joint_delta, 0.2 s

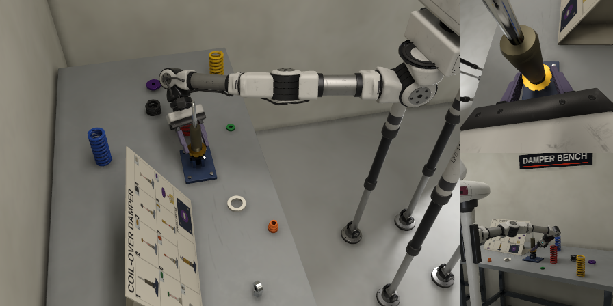R joints 12 92 118 33 99 115 -136, 849 -148 867, -10 76 -64, 99 14 0, 56. Torso joints 599. Base. Camera 1057 861 1937, -20 -65 -73, -95 30 0

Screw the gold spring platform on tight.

R500500499500500500500494 B500500500
